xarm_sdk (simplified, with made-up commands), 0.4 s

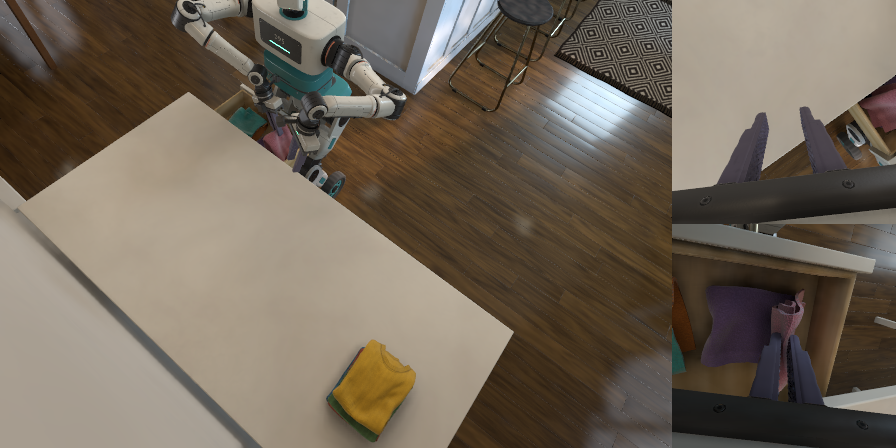R 276 94 792, 1 36 -93, 3 93 36, 9. L 486 363 1031, 17 -14 -98, -48 -88 4, 40. Base. Camera 1099 901 2128, -42 -23 -88, -62 78 9
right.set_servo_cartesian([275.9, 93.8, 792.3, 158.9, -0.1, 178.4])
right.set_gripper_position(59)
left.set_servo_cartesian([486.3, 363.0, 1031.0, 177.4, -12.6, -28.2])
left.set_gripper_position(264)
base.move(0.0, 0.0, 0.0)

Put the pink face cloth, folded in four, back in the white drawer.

right.set_servo_cartesian([276.2, 73.1, 783.1, 156.6, 0.1, 178.4])
right.set_gripper_position(40)
